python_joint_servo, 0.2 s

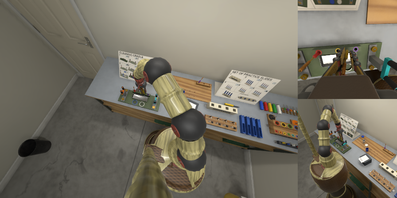R joints -46 36 35 76 -9 39 50, 467 407 91, -1 -14 -99, 4 -99 14, 16. Torso joints 410. Base. Camera 35 217 1016, 37 12 -92, 31 -95 0
arm.servo_j([-0.794, 0.636, 0.605, 1.323, -0.153, 0.683, 0.879])
arm.gripper.move(0.016)
torso.move(0.410)
base.move(0.000, 0.000, 0.000)

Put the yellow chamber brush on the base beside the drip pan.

arm.servo_j([-0.795, 0.621, 0.598, 1.329, -0.149, 0.702, 0.875])
arm.gripper.move(0.007)
